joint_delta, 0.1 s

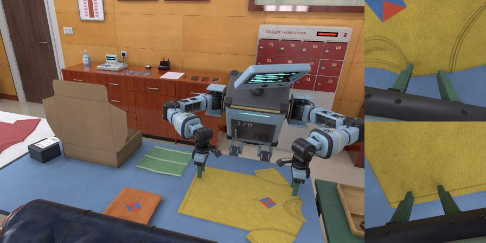R joints 129 39 -94 93 92 -88 -35, 569 -205 785, -1 0 -100, 100 0 -1, 50. L joints 135 42 -101 96 95 -84 -36, 565 224 791, 1 0 -100, -100 -1 -1, 50. Torso joints 258. Base. Camera 1609 32 1536, -87 -28 -41, -31 95 1

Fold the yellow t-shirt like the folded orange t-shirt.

R500501496502499506501500 L496500498501496505501500 T499 B500500500
